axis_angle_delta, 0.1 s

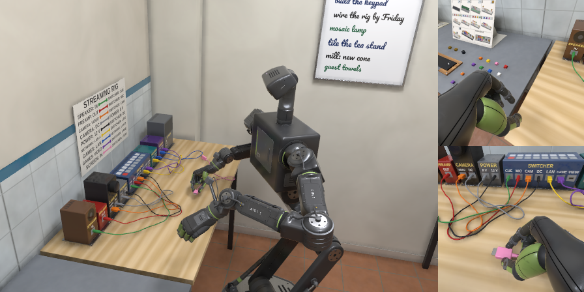R 303 -279 841, 35 51 -79, 80 -60 -3, 5, tips 15 33 124, 18 63 126, 7 44 65, -10 41 58, -21 40 52. L 473 216 981, 16 -46 -87, -95 -31 -1, 10, tips 15 -29 124, 15 -65 126, 6 -43 74, -10 -40 66, -21 -39 59. Base. Camera 723 1289 1826, -29 -86 -42, -95 30 4

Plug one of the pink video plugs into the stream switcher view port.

right position: 1.5 -2.8 2.3; rotation: -0.01 -0.01 -1.00 5.9; gripper: 0.0; thumb: 0.2 1.1 -0.3; index: 0.0 -1.5 -0.4; middle: 0.0 0.1 -0.2; ring: 0.0 0.1 -0.1; little: 0.0 0.1 -0.1
left position: 0.0 0.0 0.0; gripper: 1.0; thumb: -0.1 -0.1 0.0; index: 0.0 0.0 0.0; middle: 0.0 0.1 -0.1; ring: 0.0 0.0 -0.1; little: 0.0 0.0 0.0
base: 0.0 0.0 0.0
